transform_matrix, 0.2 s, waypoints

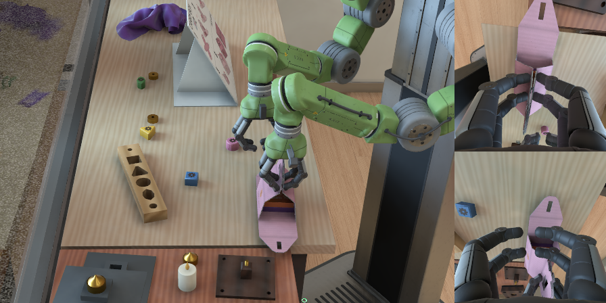R 366 -132 106, 9 16 -98, -89 46 0, 16, tips 18 -17 129, 18 15 129, -18 15 129, -18 -15 129. L 406 14 110, -3 -5 -100, 88 -48 0, 6, tips 18 16 142, 18 -7 138, -18 -10 140, -18 10 140. Base. Camera 1355 1088 1175, -49 -66 -57, -82 57 3
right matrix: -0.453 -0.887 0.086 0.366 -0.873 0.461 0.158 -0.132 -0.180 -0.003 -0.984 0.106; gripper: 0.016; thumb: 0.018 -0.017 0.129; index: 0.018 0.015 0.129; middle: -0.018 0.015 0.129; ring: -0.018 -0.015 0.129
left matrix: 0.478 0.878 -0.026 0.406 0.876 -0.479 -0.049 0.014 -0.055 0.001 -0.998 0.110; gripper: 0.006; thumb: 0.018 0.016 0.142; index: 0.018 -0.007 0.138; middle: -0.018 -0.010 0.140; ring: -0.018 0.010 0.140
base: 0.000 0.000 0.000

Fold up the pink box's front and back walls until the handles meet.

right matrix: -0.462 -0.883 0.081 0.358 -0.871 0.469 0.147 -0.137 -0.168 -0.003 -0.986 0.101; gripper: 0.014; middle: -0.018 0.015 0.130; ring: -0.018 -0.015 0.130
left matrix: 0.478 0.878 -0.026 0.406 0.876 -0.479 -0.051 0.013 -0.057 0.001 -0.998 0.111; gripper: 0.000; thumb: 0.018 0.002 0.137; index: 0.018 0.008 0.133; middle: -0.018 0.009 0.132; ring: -0.018 -0.009 0.133
